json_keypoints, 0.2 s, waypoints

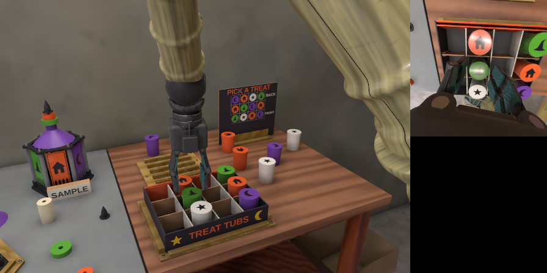R 515 -483 908, 0 0 -100, -90 -44 0, 53. Base. Camera 288 124 1302, 27 -87 -40, -96 -29 -1
{"arm": {"points": [515.4, -482.7, 1028.4, 548.4, -466.8, 908.4, 482.4, -498.9, 908.4]}, "base": [0.0, 0.0, 0.000]}

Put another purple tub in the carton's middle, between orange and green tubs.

{"arm": {"points": [536.9, -509.7, 1027.1, 569.0, -492.0, 907.1, 504.6, -527.3, 907.1]}, "base": [0.1, 0.0, 0.000]}
